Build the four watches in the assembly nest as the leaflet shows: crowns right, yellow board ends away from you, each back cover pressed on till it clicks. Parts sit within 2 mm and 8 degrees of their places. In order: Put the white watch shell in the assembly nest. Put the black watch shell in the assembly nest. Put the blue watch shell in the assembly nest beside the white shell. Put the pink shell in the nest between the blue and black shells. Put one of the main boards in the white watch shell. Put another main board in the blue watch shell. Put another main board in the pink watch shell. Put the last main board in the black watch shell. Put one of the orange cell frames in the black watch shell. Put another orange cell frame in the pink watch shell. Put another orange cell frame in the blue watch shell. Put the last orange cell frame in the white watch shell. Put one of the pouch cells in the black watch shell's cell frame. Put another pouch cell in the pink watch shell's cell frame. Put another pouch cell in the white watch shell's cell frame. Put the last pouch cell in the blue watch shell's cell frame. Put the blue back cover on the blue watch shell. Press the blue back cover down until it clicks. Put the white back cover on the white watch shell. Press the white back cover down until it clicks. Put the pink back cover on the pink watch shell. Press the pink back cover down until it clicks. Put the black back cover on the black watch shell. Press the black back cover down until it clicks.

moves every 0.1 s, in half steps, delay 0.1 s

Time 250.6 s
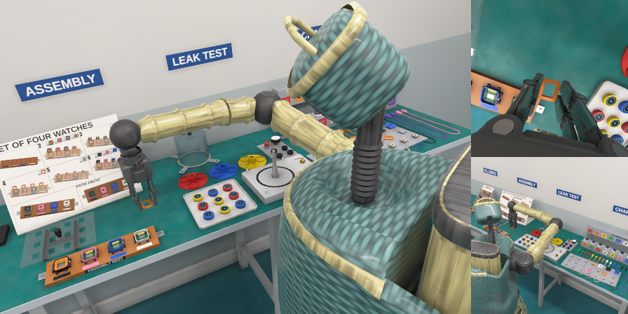C529 R408652461501600501584499554033e509608523

B500500540
R502500501 B500500529
R503500503 B500500518
hold
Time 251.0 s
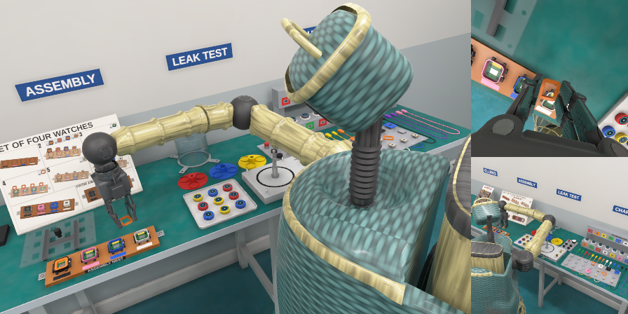C529 R400652447501600501578499562033e494608518

hold
R499500497 B500500500
R488502488500504500500
R476502476500508500500
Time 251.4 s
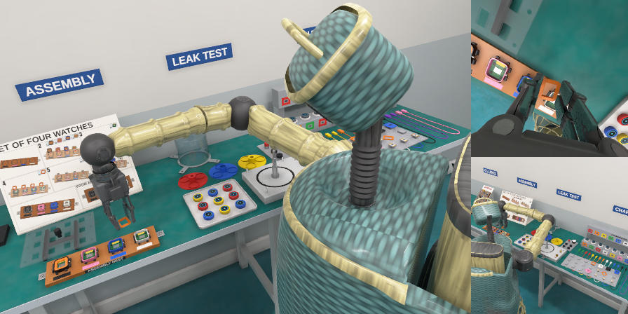C529 R399652446501600501579499561033e493608517

R459506460500512500500
R447512448500516500500
R440518443500520500500
R442520443501520503500e444510444
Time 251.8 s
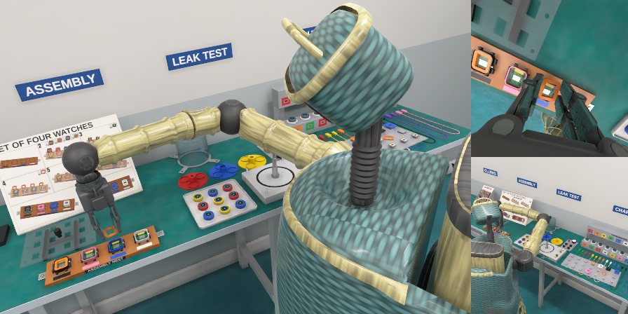C529 R386655434502600500587498550033e482607508

R449522449501518503500
R454524455499514502500
R468518468499510502500
R482510481500506500500
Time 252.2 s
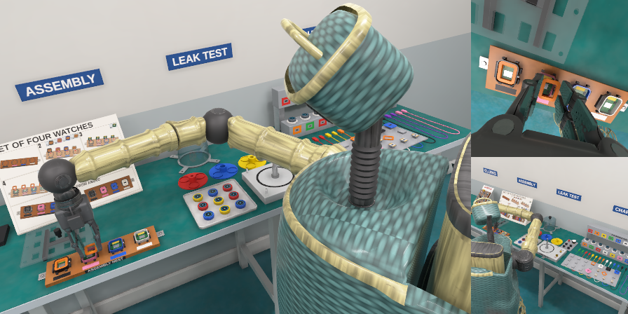C529 R378659426501600500591499541033e473609498

R492502494
hold
hold
hold
hold
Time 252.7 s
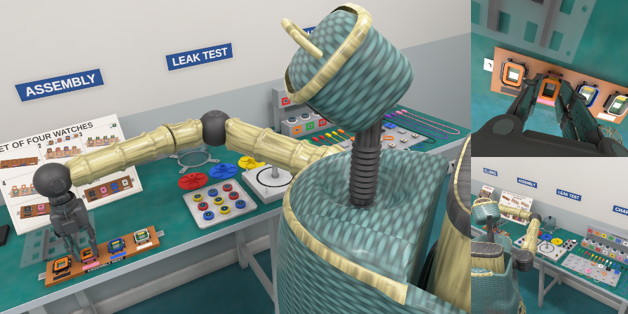C529 R377660425501600500591499541033e472610497

R501500498
hold
hold
R499498497
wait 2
R500504504501502503500
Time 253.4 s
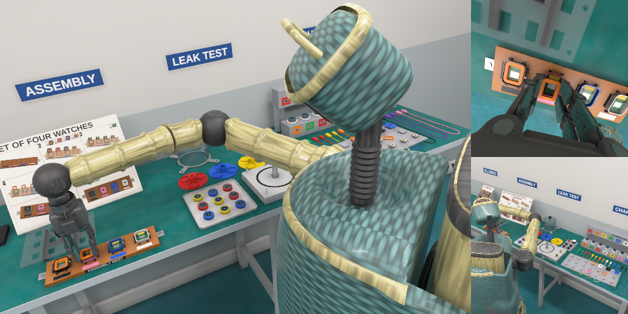C529 R377659425501600500591499541033e472609496

R501506507
R502506505
R501504503
R500502500
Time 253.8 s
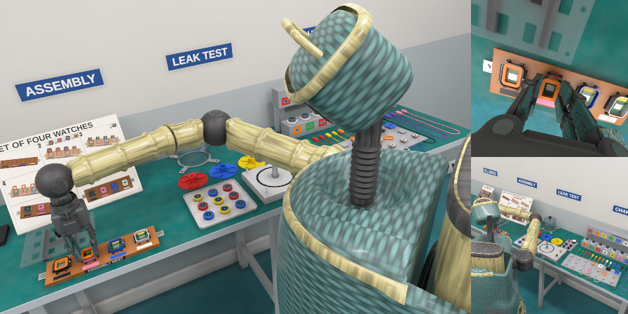C529 R377661426500600501592500540033e472610497

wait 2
R502498501
R503498503
hold
R500502500
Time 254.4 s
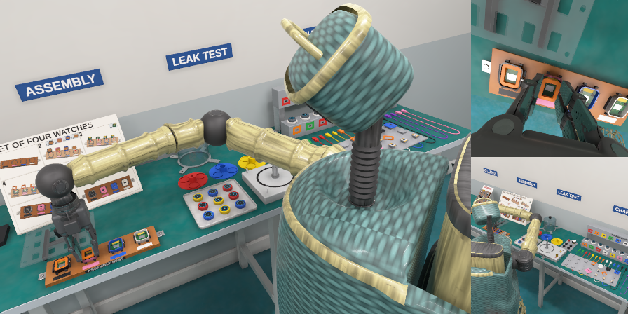C529 R377660427500600501592500540033e473610498

hold
hold
hold
R500500500500500500510
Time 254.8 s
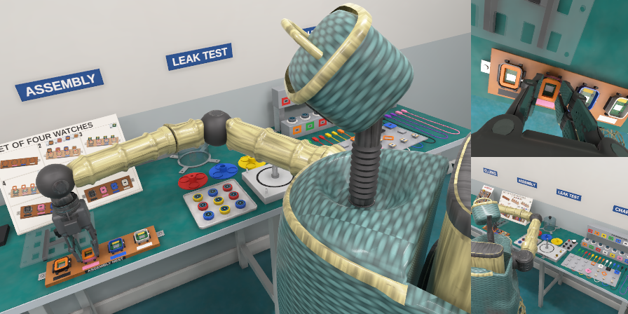C529 R377661426500600501592499540033e473610498

R500500500500500500506
hold
hold
hold
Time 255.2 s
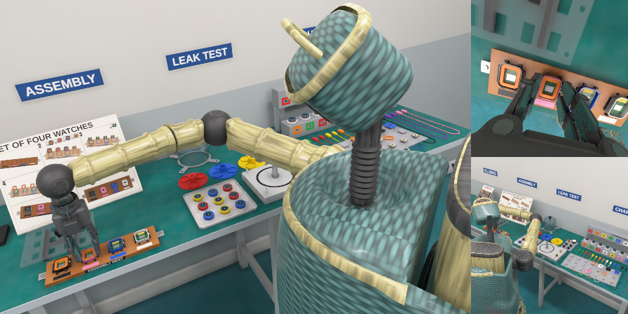C529 R377661427500600501592499540039e473610498

hold
R505488504
R510476511500498500500
R525476528500494500500
R541484545500490500500
R556486560500486500500e553502559
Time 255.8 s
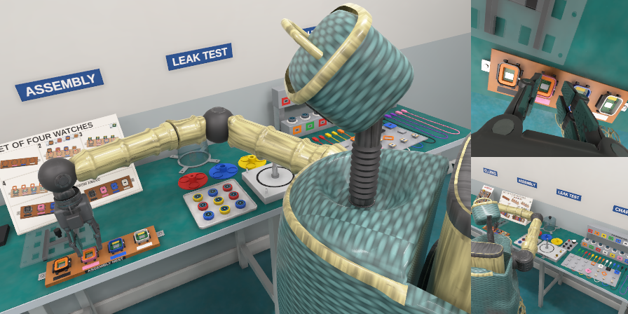C529 R381657431500600501590499543039e478608504

R564484568500486500500e563504565
R567482571501486498500e566498562
R568480574501484498500e573496563
R570486575501482498500
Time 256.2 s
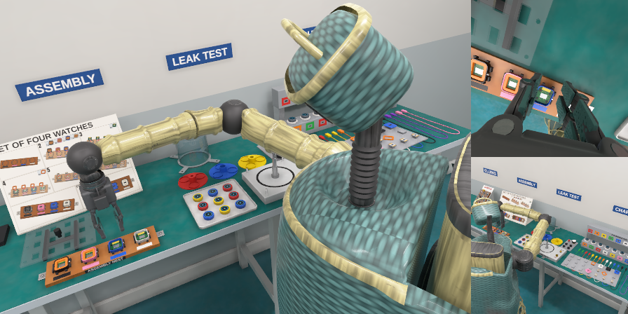C529 R395653446500600501585500553039e493608518

R570494575499484497500
R568498574499484497500
R568496574501484498500e580510551
R568494574501484498500
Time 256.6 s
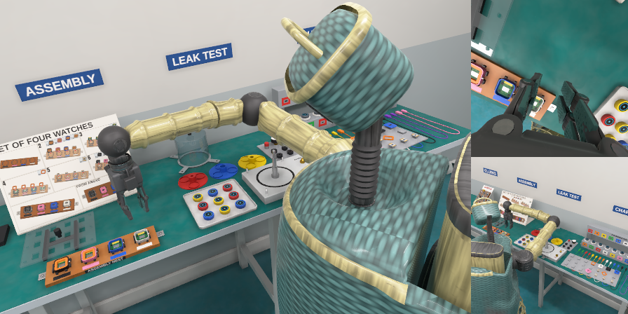C529 R410652462500600501578500563039e510608530

R568496574501484498500
R570498575501484498500
R570498575499484497500e587510537
R570500575499484497500e586514532
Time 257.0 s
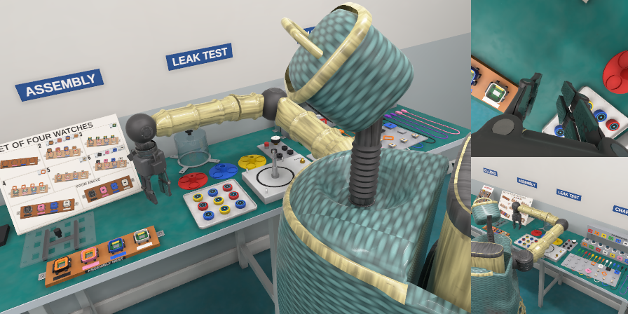C529 R426651478500600501569499572039e530610539

R566502573501484498500e587516530
R562502567500486500500
R555502559500488500500
R539502541501490498500
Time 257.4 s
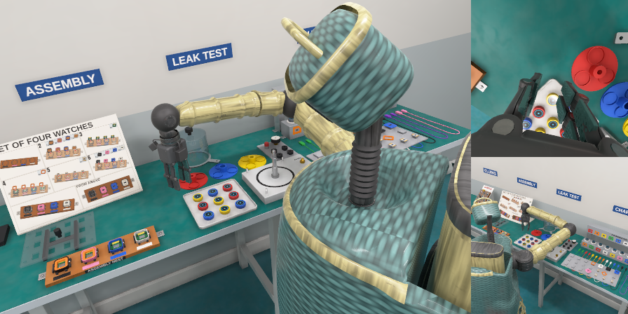C529 R441652495500600500560500580039e548613544

R522500523
R509500509
hold
hold
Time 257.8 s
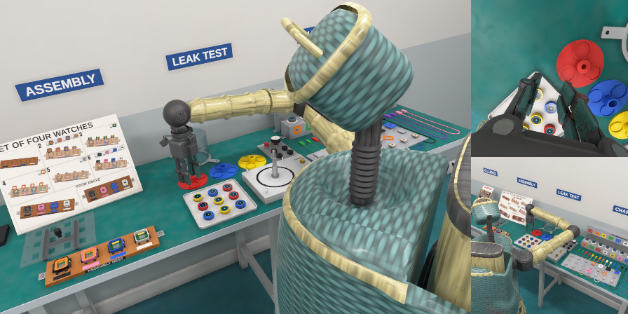C529 R444652498500600501558499581039e552613545

hold
hold
B500500494
B500500484
B500500472
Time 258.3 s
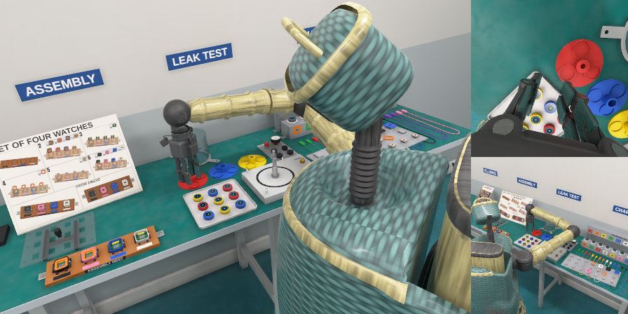C529 R447652500501600501560499580039e556612545

R502498501 B500500461
R502498501 B500500452
B500500443
R502500501 B500500435
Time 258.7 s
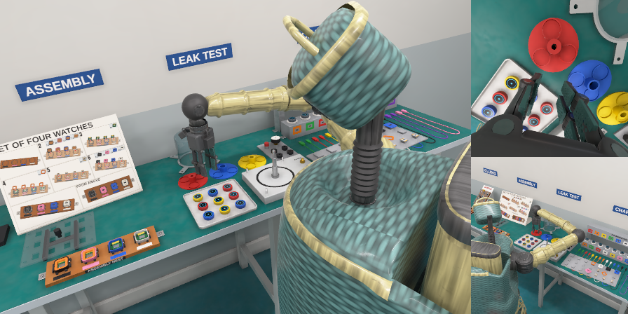C529 R468652514501600501571499571039e582612543

B500500429
B500500425
R501498498 B500500423
B500500422
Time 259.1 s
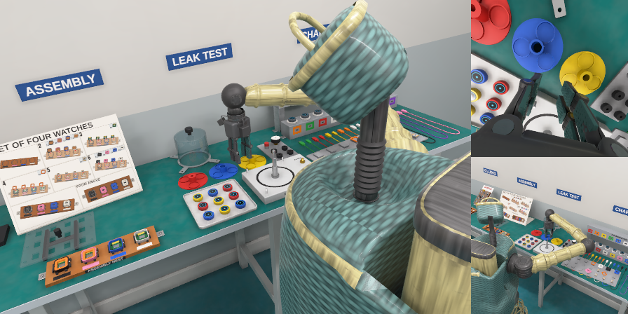C529 R499652528501600501583499556039e622613533

B500500423
B500500425
B500500431
R498500499 B500500437
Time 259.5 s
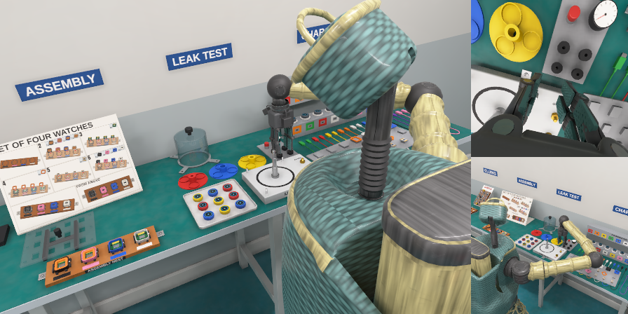C529 R538652537501600500594499535039e658612513

B500500444
B500500453
B500500463
R496500500 B500500474
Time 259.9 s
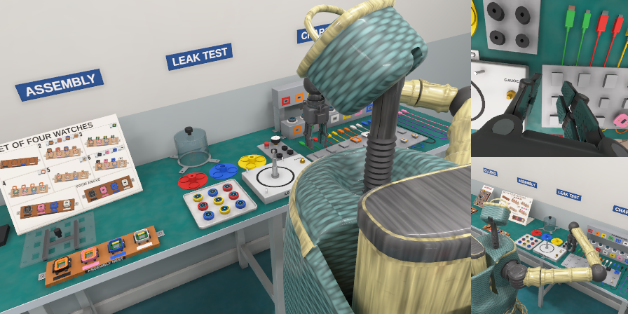C529 R566652537501600500598499520039e679613497

B500500486
R494500499
hold
hold
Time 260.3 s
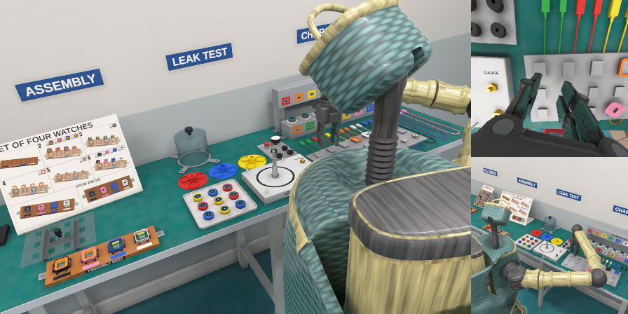C529 R572652537501600500599499516039e682612494

hold
R513500510500496500500
R530500522500492500500
R553502539500488500500
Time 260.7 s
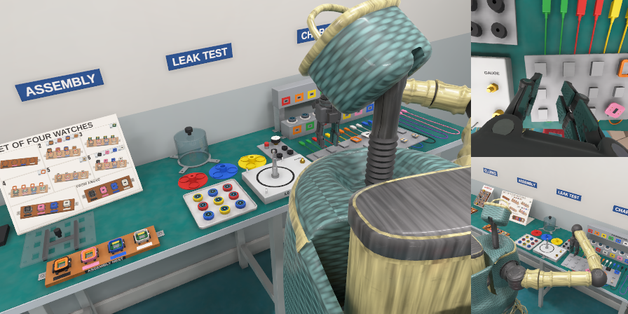C529 R575652539501600500598499519039e683613493

R568504550500484500500
R572508554500482500500e529514478
R573512557500482500500e529516478
R573518557501482498500e527512479
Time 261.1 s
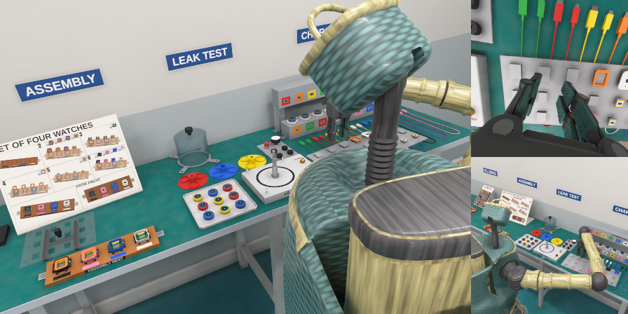C529 R588653549500600500595500530039e690615488

R572520554501482498500e524510480
R567524547501482498500e521512483
R559522544500486500500e517512486
R541516531502490501500e514510489
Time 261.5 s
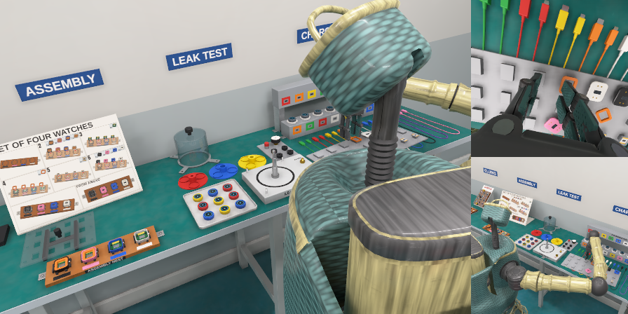C529 R604658560500600500590500543039e695617484

R523508517503494499500
R508502506
hold
R498500499
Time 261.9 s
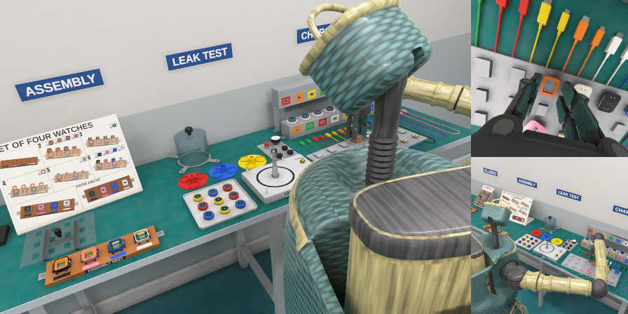C529 R608660564500600500589499546039e696618483

hold
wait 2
R496506500
R496514500
R498516499
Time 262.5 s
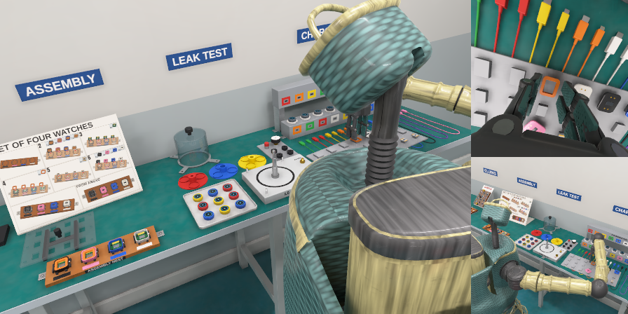C529 R608661564501600501589499546039e695619484

R500512500
R500506500
R498504499
hold
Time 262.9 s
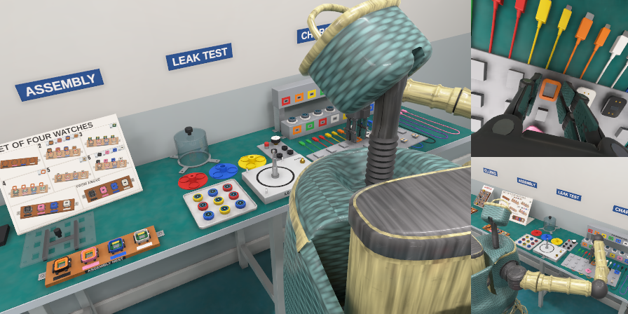C529 R608663564501600500589499546039e696619484

R501498498
R501498498500500500490
hold
hold
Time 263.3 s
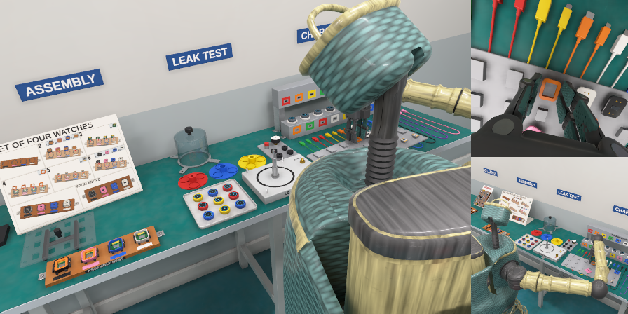C529 R608663563501600500589499546033e696619483

hold
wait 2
R492486499
R480476495500502500500
R457476488500508500500
